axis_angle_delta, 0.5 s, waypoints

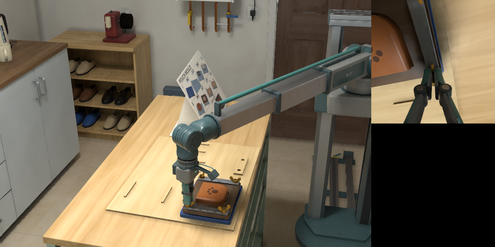R 851 -563 70, 0 0 -100, 98 -22 0, 3. Base. Camera 2163 -218 996, -87 -23 -43, -25 97 -2

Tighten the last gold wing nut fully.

position: 0.0 0.0 0.1; rotation: 0.00 0.00 -1.00 0.5; gripper: 2.6
base: 0.0 0.0 0.0
